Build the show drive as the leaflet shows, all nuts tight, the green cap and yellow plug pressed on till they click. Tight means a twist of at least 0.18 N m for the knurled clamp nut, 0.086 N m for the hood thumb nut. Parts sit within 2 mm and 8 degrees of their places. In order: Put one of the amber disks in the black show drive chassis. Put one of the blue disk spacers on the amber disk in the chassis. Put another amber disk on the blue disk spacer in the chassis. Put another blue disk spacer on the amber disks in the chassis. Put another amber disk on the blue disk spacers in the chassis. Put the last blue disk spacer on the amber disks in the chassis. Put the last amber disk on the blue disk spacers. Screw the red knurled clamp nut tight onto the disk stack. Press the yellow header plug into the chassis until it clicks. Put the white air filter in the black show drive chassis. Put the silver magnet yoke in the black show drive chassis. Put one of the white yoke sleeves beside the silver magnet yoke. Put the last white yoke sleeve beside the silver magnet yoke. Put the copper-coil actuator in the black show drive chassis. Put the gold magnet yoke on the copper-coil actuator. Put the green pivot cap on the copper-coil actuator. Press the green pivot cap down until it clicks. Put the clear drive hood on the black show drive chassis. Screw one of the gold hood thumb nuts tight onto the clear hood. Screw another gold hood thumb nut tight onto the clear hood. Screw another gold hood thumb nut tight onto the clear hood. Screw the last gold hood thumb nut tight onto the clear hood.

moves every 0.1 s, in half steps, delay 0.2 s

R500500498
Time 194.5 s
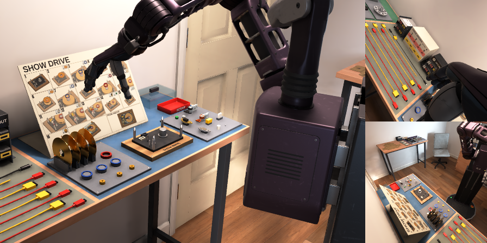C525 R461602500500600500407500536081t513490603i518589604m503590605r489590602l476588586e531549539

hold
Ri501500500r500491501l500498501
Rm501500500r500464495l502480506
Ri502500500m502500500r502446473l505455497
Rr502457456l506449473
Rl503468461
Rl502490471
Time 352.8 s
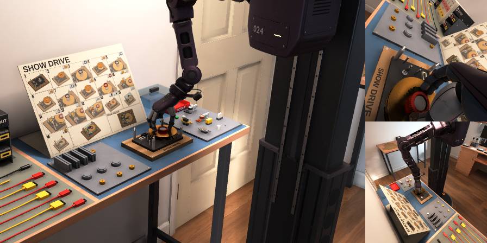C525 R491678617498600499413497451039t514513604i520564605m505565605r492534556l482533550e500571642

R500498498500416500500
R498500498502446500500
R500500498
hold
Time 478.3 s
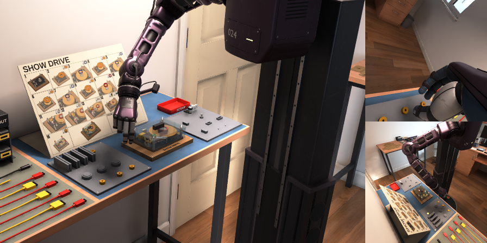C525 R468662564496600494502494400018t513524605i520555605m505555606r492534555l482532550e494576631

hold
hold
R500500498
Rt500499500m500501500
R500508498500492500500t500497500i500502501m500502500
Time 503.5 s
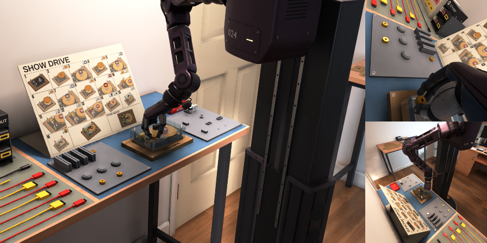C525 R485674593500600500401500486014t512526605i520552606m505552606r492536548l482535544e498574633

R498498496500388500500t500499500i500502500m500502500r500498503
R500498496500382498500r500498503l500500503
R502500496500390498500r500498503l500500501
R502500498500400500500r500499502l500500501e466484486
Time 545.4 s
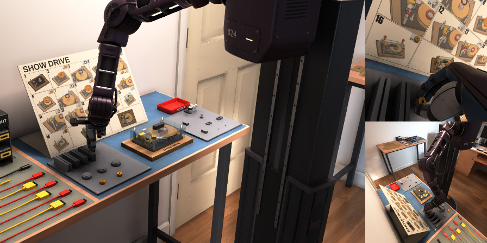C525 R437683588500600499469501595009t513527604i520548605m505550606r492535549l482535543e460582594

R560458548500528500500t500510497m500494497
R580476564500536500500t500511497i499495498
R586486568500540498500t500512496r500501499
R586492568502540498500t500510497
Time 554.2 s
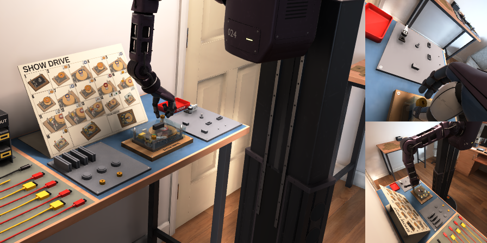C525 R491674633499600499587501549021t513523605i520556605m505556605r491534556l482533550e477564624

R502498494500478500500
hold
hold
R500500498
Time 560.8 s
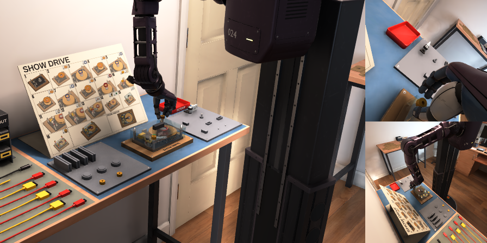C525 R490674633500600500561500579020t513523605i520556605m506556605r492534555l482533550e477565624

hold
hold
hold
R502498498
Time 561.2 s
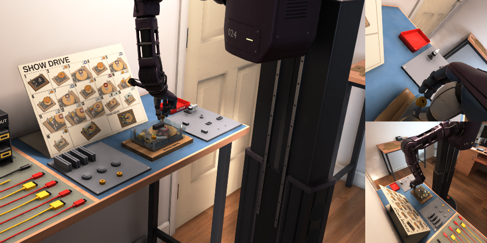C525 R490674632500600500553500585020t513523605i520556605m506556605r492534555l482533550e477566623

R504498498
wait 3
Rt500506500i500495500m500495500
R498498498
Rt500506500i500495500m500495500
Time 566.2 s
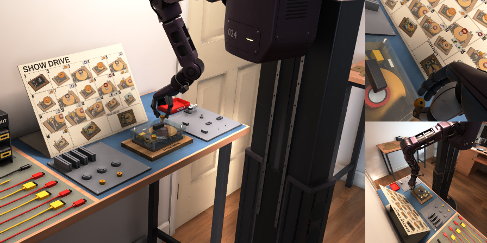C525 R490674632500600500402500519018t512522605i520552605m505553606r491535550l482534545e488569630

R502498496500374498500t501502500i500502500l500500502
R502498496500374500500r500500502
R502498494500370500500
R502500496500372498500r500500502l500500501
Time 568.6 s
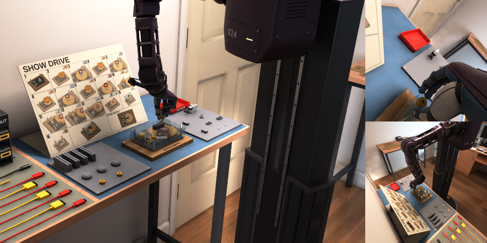C525 R490674632500600500553500585020t512523605i520556605m505556606r492533556l482533550e477565623

Rt500501500i500495500m500499499
Ri500495500
Ri500494500
R502500498500504500500t500506498i499499499m500496499r500500499
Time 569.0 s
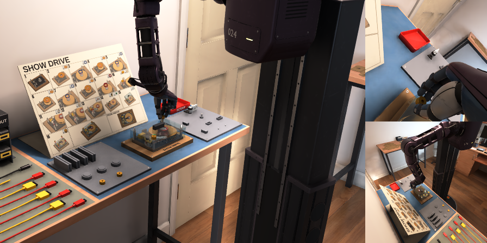C525 R490674632500600500553500585011t513526605i520550606m505551606r492533556l482533550e477565623

R502500498500518500500t500508498i499499499r500500498l501500498
R502498498500538500500r500500497
R502498498500574498500i500498499
R504498498500606498500r500500498l500500498
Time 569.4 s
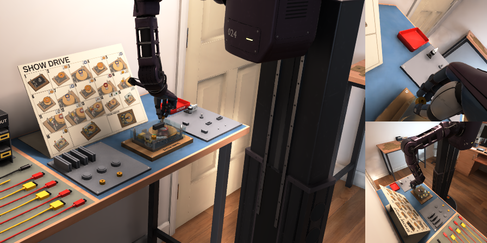C525 R490674632500600500560500580010t513527605i520549606m505550605r492533554l482533549e477565624

R504498498500624500500t501508498r500501498
R502498496500628500500i499498499m500497499
R502498496500626500500t502509498i499497499r500501498l500501498
R502498496500628500500t502510497
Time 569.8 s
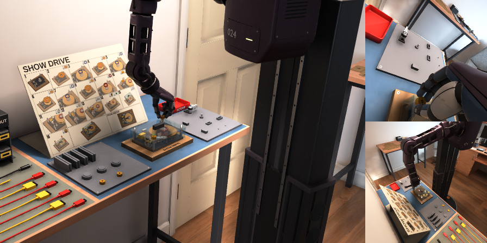C525 R490674632500600500598500520010t512527605i520548605m505550605r492534552l482533547e478565624

R502498496500628502500m500496498r500501498
R500498494500630502500l500501499
R500498494500626502500r500501498
R500500494498626500500
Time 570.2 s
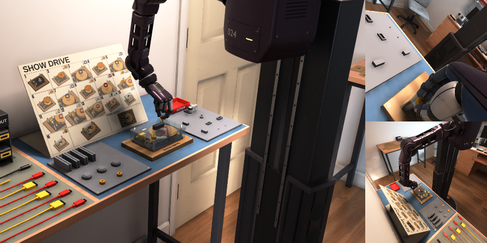C525 R490674632500600500584500445009t512527605i520549605m505550605r492535550l482534545e480567625

R500498494498628500500
R498498494500630502500e520510510
R498498494500628502500
R498498496500630502500
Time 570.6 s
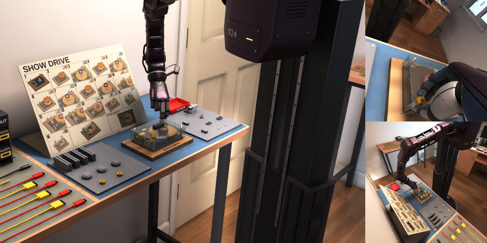C525 R491674632501600500511500401009t513527605i520549605m505550605r492536548l482535544e485570628

R496498496500630500500
R496498496500628500500
R496498496500626502500
R496498498500628502500
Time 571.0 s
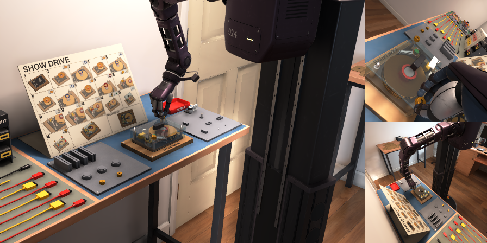C525 R490674632500600500422500438009t513527605i520549605m505549605r492536548l482535544e488569630

R496498498500630500500
R498498498500620500500
R498498498502578500500
hold
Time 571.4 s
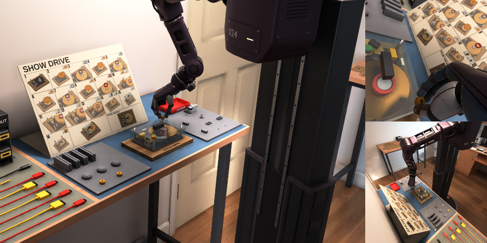C525 R490674632500600500401500511009t513527605i520549605m505549605r492536548l482535544e489569630

hold
hold
Rt501505499i500498499m500499499
R498498498500496500500t500499500i500499500m500499500
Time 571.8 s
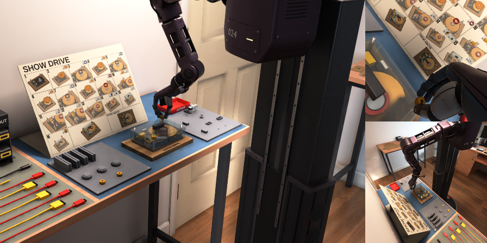C525 R490674632500600500410500544009t513527605i520549605m505549605r492536548l482535544e488569630

R498498498500482500500t500498500i500502500m500502500
R498500498500462500500t500496500i500505500m500504500
R498500496500426500500t500496500i500507500m500506500r500500501l500500501
R500500496500394500500t500497499l500499503
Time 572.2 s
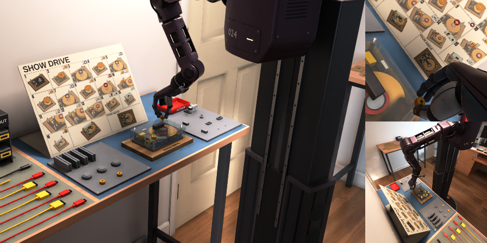C525 R490674632500600500408500540012t513525605i520549605m505550605r492536548l482535544e488569630

R502498496500376500500t500499499r500498505
R504498496500372498500t500501500l501498503e494504496
R502498496500372498500r500499504l501499502
R500500494500374498500r500500503l501499502
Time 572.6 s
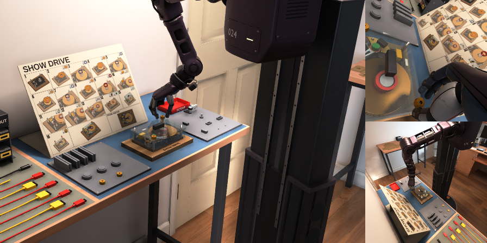C525 R490674632500600500403500476022t513521604i520556605m505555605r492535550l481534546e489569630

R502498496500372498500t500501500
R502498496500374498500l500500501
R502498498498372498500l500500501
R502500496498372498500
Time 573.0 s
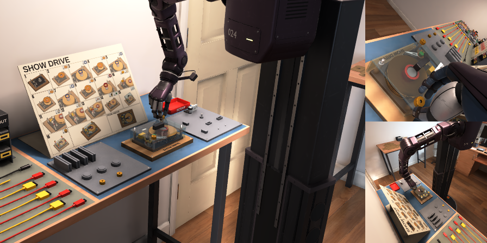C525 R490674632500600500468500405021t513522605i520556605m505556605r492534555l482533549e486569629

R502498496500370498500
R502498496500372500500
R502498496500372500500
R502498496500372498500
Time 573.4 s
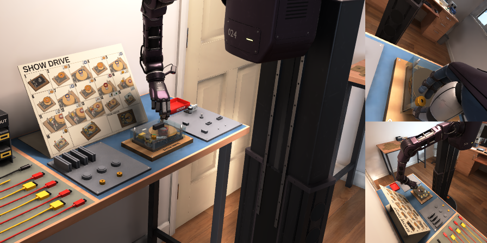C525 R490674632500600500544500410021t513523605i520556605m505556605r492534555l482533550e483569627

R500498496500374498500
R500498496500374498500
R500500494500374498500
R500500494500370500500e486496490
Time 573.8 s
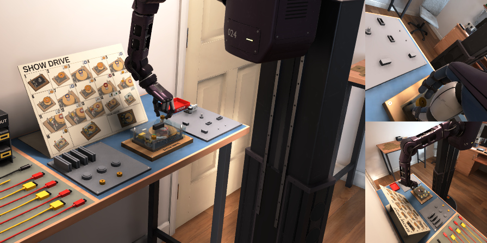C525 R491674633500600500597500478021t513523605i520556605m505556605r492534555l482533550e479565625

R500500494500370500500
R500498492500378500500
R500498492500420500500
hold
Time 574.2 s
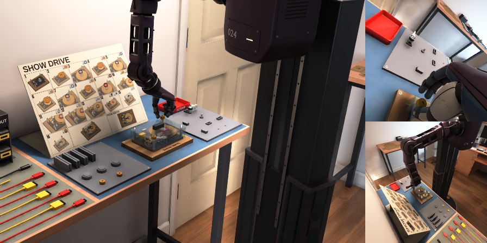C525 R490674633500600500579500561021t513523605i520556605m505556605r492534555l482533550e477564624

hold
R502500498500500500500
hold
hold
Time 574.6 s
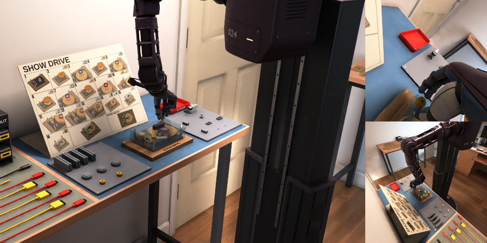C525 R490674632500600500553500585021t513523605i520556605m505556605r492534555l482533550e477565623

Rt500506500i500495500m500495500
hold
R502500498t500506500i499494500m500495500
R502500498502502500500t500501500i499494500m500495500
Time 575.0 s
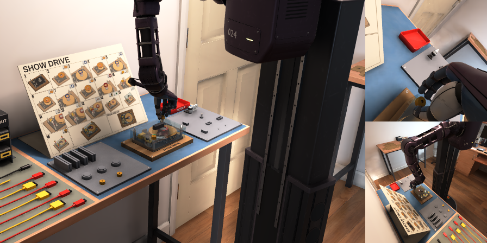C525 R490674632500600500553500585016t513525605i520554606m505553605r492534555l482533550e477565623

Ri500494500m500497500
R502500498500504500500t500504499i500499500m500499500
R500500498500516500500t500510497i499498498m500498498r500500499l500500499
R500498498500536500500t501511497r500500497l500500498
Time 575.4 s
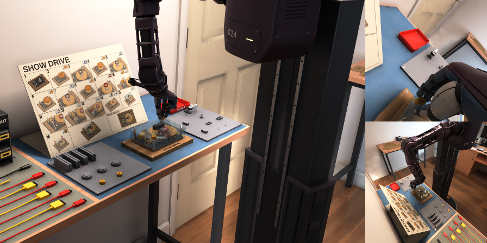C525 R490674632500600500554500584011t513526605i520548606m505550606r492534555l482533550e476565623

R502498498500574500500t500509498m500498499l501500498
R504498500500606500500t501507498l501500498
R504498498500624500500t501508498r500500498l501501498
R504498498500628500500t502509498
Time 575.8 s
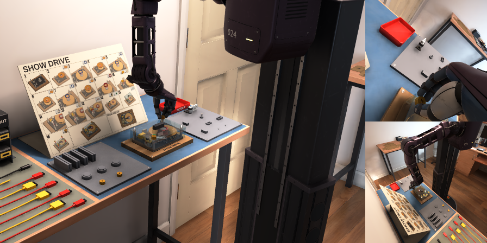C525 R490674632500600500580500560010t512527605i520549605m506550605r492534553l482533548e477565624

R502498496500628500500t502510497i500497499m500497498r500500498l500500498
R502498496500628500500r500501498l500500498
R502498496500628502500
R502498496500630502500m499497499l500501499
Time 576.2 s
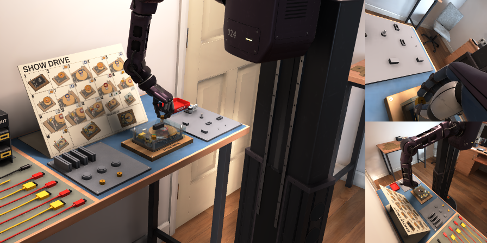C525 R490674632501600500594499466010t512527605i520549605m506550605r492534550l482533545e479566625

R502498496500630502500
R502498496498628500500r499501499
R500498494498628500500
R500498494500626502500
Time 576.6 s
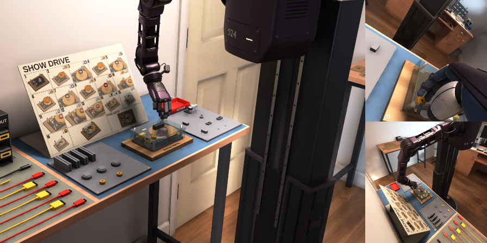C525 R490674632500600500542500409009t512527605i520549605m505550605r492535549l482534544e482568627

R500498494500628502500e516504508
R500498496500628500500
R498498496498630500500
R498498496500628502500
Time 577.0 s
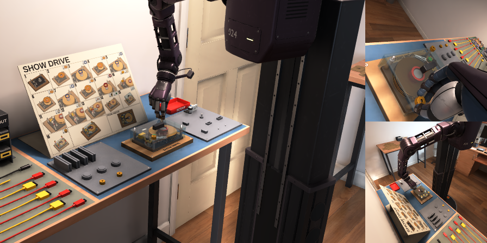C525 R490674632500600500447500415009t512527605i520549605m505549605r491535549l482534544e487570629

R498498496500630502500
R498498496500628500500
R498498496500628500500
R498498496500620500500
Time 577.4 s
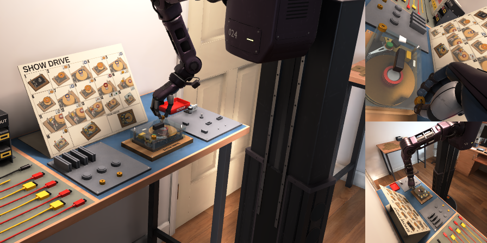C525 R490674632500600500403500477009t512527605i520549605m505549605r491535549l482534544e489569630

R498498496500578500500
hold
R498498498t503510497i499496499l500501499
hold
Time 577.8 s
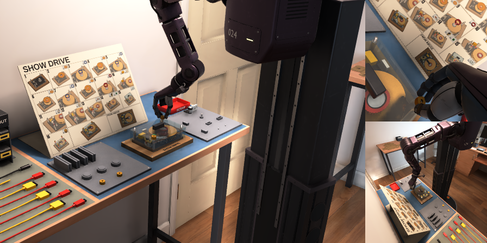C525 R490674632501600500410501543009t512527605i520549605m505549605r491535549l482534544e488569630

hold
Rt501505499i499498500m500499500
R498498496502496500500t499500500i500500499m500500501l500499501
R498498496502482500500t499498500i500502500m500502500
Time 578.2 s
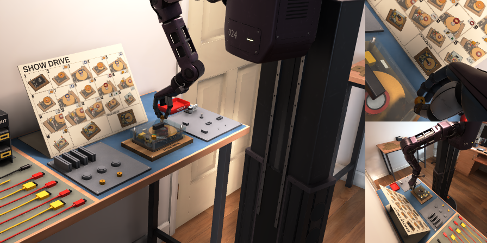C525 R491674632500600500410501543009t513527605i520549605m505549605r491536549l482535544e488569630

R498498496500462500500t500496500i500504500m500505500
R500500498500426500500i500505500
R500500498500394500500
R502500496500376500500
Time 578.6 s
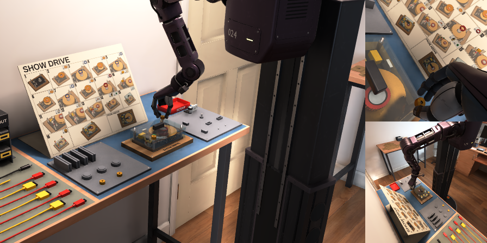C525 R490674632500600500404500527016t512523605i520552605m505552605r491536549l481534544e488569630

R502498496500374498500m500501500r500499502l501500501
R502498496500374498500r500499504l501499502
R502498496500372498500i500501501m500501500r500500503l501498503e488508492
R502500494498372498500r500500503
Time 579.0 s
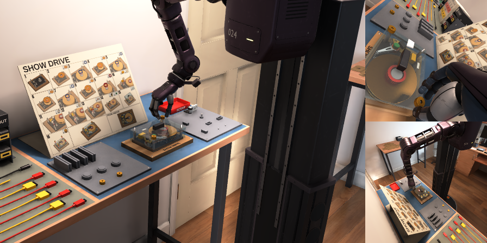C525 R490674632500600501416500445020t512522605i520555605m505555605r491535550l482534545e489569630

R502498494498374498500l500499502
R502498496500372498500r500500502
R502498498500374500500l500500501
R502498498500374500500r500500501
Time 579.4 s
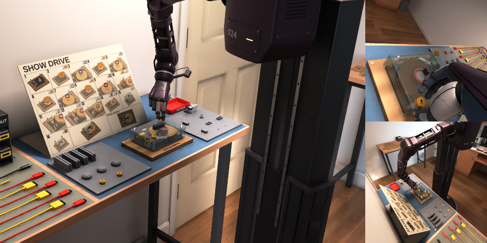C525 R490674632500600500501500400021t512522605i520556606m505555605r491535553l482532548e485570628

R502498496500372498500l501501501
R502498496500370498500r500499501
R500498496500372498500
R500498496500374498500l500500501
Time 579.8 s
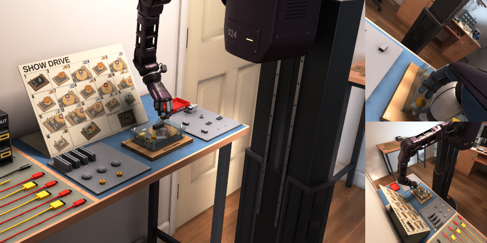C525 R491674633500600500579500438021t512522605i520556606m505555605r491534554l482533549e481567626

R500500496500374498500
R502500494500372500500e484492490
R500500492500374500500
R500498492500372500500
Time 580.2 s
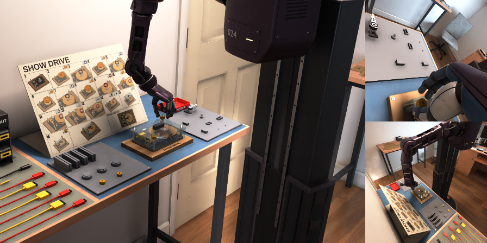C525 R491674633500600500599500511021t512522605i520556606m505555605r491534555l482533550e478565625

R500498494500380500500
R500498492500422500500
R500500494500468500500
hold
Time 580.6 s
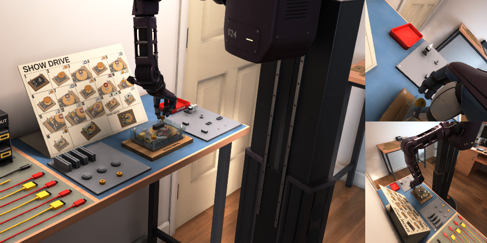C525 R490674633500600500558500581021t512522605i520556606m505555605r491534555l482533550e477565624

hold
hold
R502498496
Rt500506500i500493500m501495500
R502498498
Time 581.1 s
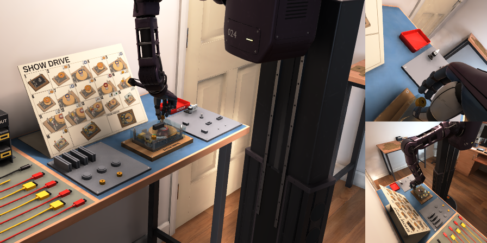C525 R490674632500600500553500585021t512522605i520556606m505555605r491534555l482533550e476565623

R502498498500502500500t500506500i499493500m500495500
Rt500501499i499493499m500495500
R502500498t500501499i500496499m500494500
Rt500506499i500496499m500499499
